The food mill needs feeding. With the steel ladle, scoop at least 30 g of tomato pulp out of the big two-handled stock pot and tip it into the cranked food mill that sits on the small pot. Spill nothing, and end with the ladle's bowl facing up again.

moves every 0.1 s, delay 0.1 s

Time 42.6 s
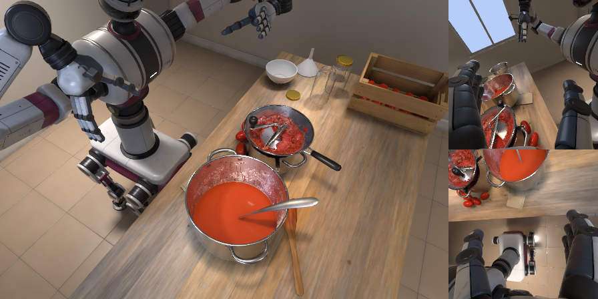C551 R434618373543590495451518415126t500425645i523574647m500574647r477574647e359616340 L513615467437507423431541560126t500576645i523426647m500426647r477426647e508627578

hold
R502499499
R509497497500499499500
R522493494501497498500
R538489490501496497500
R554487484500495495500
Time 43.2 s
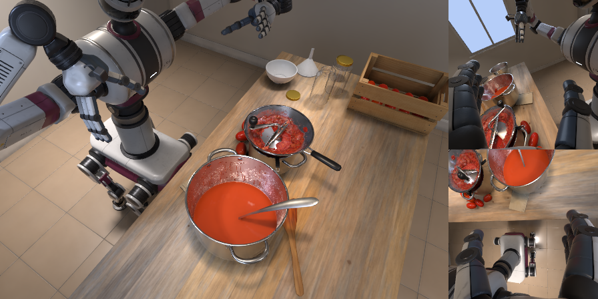C551 R440616371545589497454520414126t500425645i523574647m500574647r477574647e361615340 L513615467437507423431542560126t500576645i523426647m500426647r477426647e508627578

R568488478499494494500e540489497
R580492472498493493500e547490498
R591501467496494493500e554493500
R597511463493495493500e559498501
R599523460490495493500e561507504
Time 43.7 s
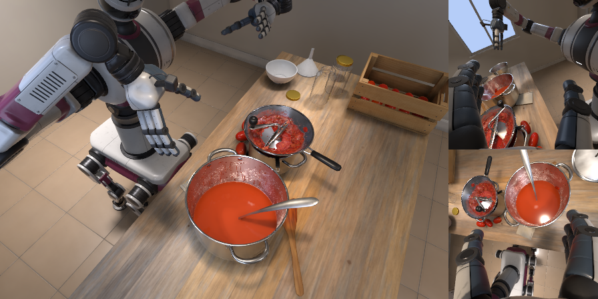C551 R481613358553585500466521408126t500425645i523574647m500574647r477574647e384608339 L513615467437507423431541560126t500576645i523426647m500426647r477426647e508627578

R596534459487495494500e562513507
R589544460484495496500e560516511
R578550464483495497500e556519513
R567553468483495499500e548524514
R555552473483495500500e541525514
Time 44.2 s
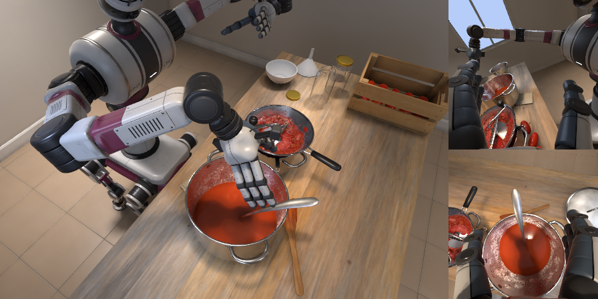C551 R527634337557581486477500403126t500425645i523574647m500574647r477574647e417614345 L513615467437507423431542560126t500576645i523426647m500426647r477426647e508627578

R542546480485496501500e533523513
R529535487487496500500e523517510
R518524491491497500500e515513507
R510513495495499500500
hold
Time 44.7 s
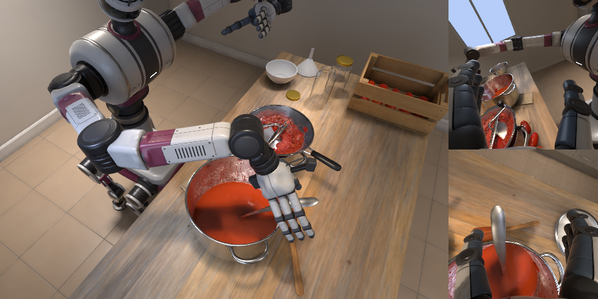C551 R544653329556578474485479403126t500425645i523574647m500574647r477574647e434624351 L513615467437507423431542560126t500576645i523426647m500426647r477426647e508627578

R501501500
hold
hold
R501501500 L501500501
R502503500 L502500503
R504508499 L505500508
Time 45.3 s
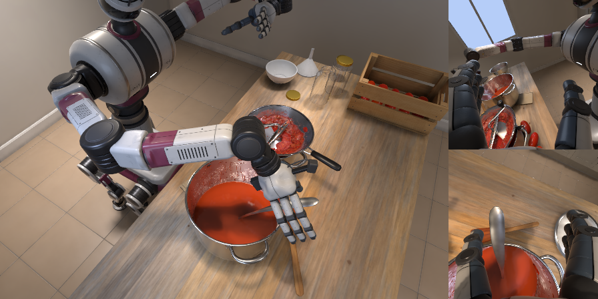C551 R545654329557578473484478404126t500425645i523574647m500574647r477574647e435625352 L513615467437507423431541560126t500576645i523426647m500426647r477426647e508627578

R507512497501501501500 L508500514
R506514492502503501500t500505502i500497501m500497501r500497501 L512500520
R503513487503506500500t500503500i500497500m500497500r500497500 L515500525
R495510478505511499500t500507502i500497501m500497501r500497501 L516500528
R488507473506514498500t500516504i500492502m500492502r500492502 L517500529
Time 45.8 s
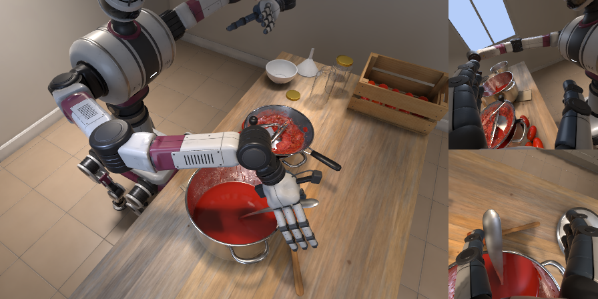C551 R547659325555579473480481404126t500427646i523572647m500572647r477572647e438628354 L518615475437507422431542559126t500576645i523426647m500426647r477426647e506629581

R481504470506516498500t500528505i500486503m500486503r500486503 L517500529
R477503469507517498500t500530504i500484503m500484503r500484503 L516500527
R474502471507518497500t500526501i500487502m500487502r500487502 L513500522
R472502475506518497500t500517499i500491501m500491501r500491501 L510500516
R470501478505517496500t500512498i500493500m500493500r500493500 L506500509
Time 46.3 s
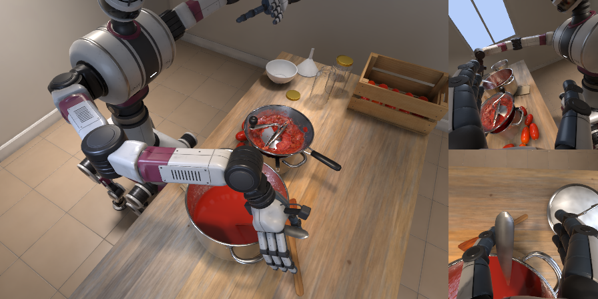C551 R537662310549581467452494412083t500455651i523556650m500556650r477556650e433629350 L527615490437507422431541559126t500576645i523426647m500426647r477426647e504631584

R469500481505517495500t500508497i500494499m500494499r500494499 L503500505
R467500484505517495500t500509495i500492498m500492498r500492498
R467500487505517495500t500509495i500491498m500491498r500491498
R466499490505516494500t500484497i500500497m500500497r500500497
R465499493504516493500t500485498i500499497m500499497r500499497e466505486
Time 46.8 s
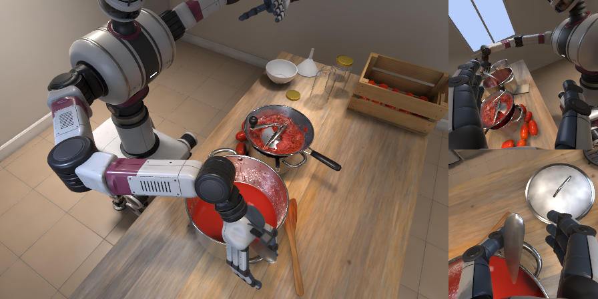C551 R521662300545580460427506432056t500470647i523544649m500544649r477544649e418629341 L528615493437507423431541560126t500576645i523426647m500426647r477426647e503631584

R464499496504516493500t500477499i500509498m500509498r500509498
R464499499504516493500t500494499i500499499m500499499r500499499
R464499503503516493500t500493500i500503500m500503500r500503500
R464499505503516493500t500500499
R465498508503516492500t500507500i500497500m500497500r500497500
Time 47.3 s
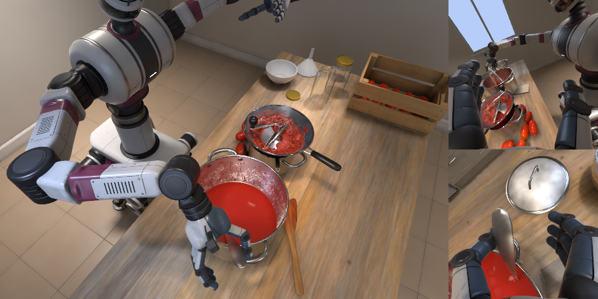C551 R501661299542577452412521457076t500453645i523546647m500546647r477546647e399630335 L528615493437507423431541560126t500576645i523426647m500426647r477426647e503631584

R465497511503515492500t500515499i500493500m500493500r500493500
R465497515503514492500t500524497i500487499m500487499r500487499
R467496517502514492500t500525495i500487499m500487499r500487499
R473495518499512491500t500529491i500481497m500481497r500481497
R481495517497508491500t500494502i500498501m500498501r500498501
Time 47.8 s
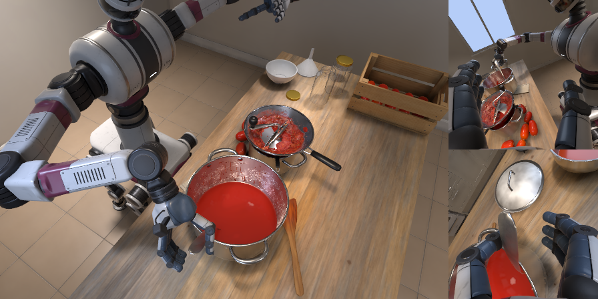C551 R483660305540572443409537483048t500471643i523536646m500536646r477536646e381632333 L528615493437507423431541560126t500576645i523426647m500426647r477426647e503631584

R490495513493503492500i500502501m500502501r500502501
R498494509490500492500i500505502m500505502r500505502
R504494506489498492500t500492502
R505495504490498493500
R503497502493498495500
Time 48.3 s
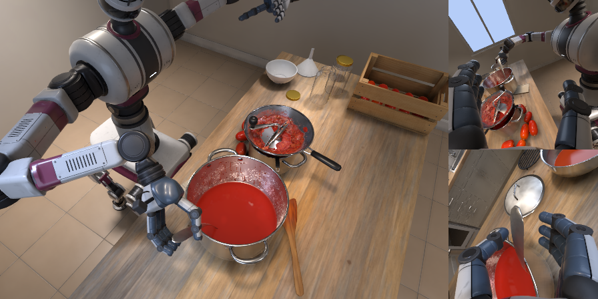C551 R478656311547556432415549482048t500467645i523533647m500533647r477533647e374634333 L528615493437507423431541560126t500576645i523426647m500426647r477426647e503631584

R502498501
hold
hold
hold
R500500501499499499500t500501500i500499500m500499500r500499500
R500500501498498497500t500504500i500496500m500496500r500496500
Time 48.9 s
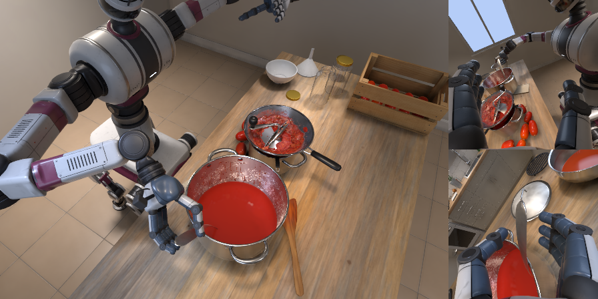C551 R479655312551550430418552477049t500466645i523533647m500533647r477533647e373635333 L528615493437507423431541560126t500576645i523426647m500426647r477426647e503631584

R500501501495496494500t500508498i500496499m500496499r500496499
R500502501493494491500t500503500i500496500m500496500r500496500
R499502501492492488500t500505499i500497499m500497499r500497499
R499502501492490487500t500513497i500492499m500492499r500492499
R499502501492490488500t500504500i500495500m500495500r500495500
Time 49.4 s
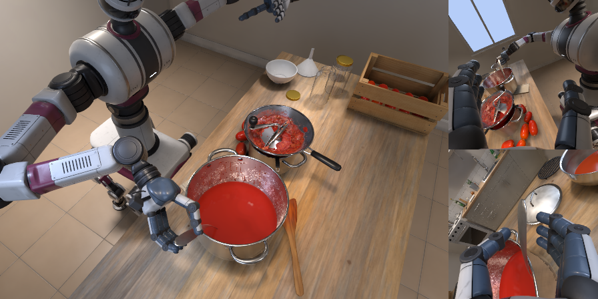C551 R480655312562536430427559466040t500471644i523528647m500528647r477528646e366638334 L528615493437507423431541560126t500576645i523426647m500426647r477426647e503631584

R499502501493491489500t500503501
R499502501496493492500t500501502i500497501m500497501r500497501
R499501501498496496500t500501500i500499500m500499500r500499500
Rt500512496i500493498m500493498r500493498
Rt500504499i500498499m500498499r500498499
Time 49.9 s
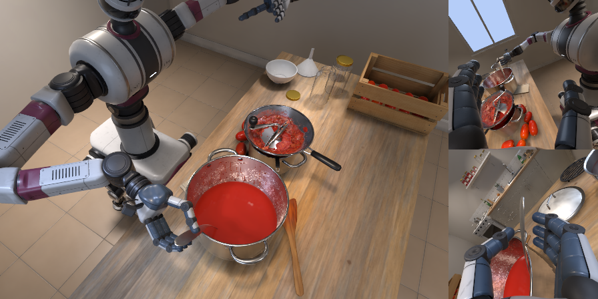C551 R479656313576518437443566450027t500477645i523522647m500522647r477522647e357641336 L528615493437507423431542560126t500576645i523426647m500426647r477426647e503631584

Rt500513496i500493498m500493498r500493498
Rt500500502i500498501m500498501r500498501
Rt500500502
Rt500499503i500498502m500498502r500498502
Rt500501502i500497501m500497501r500497501
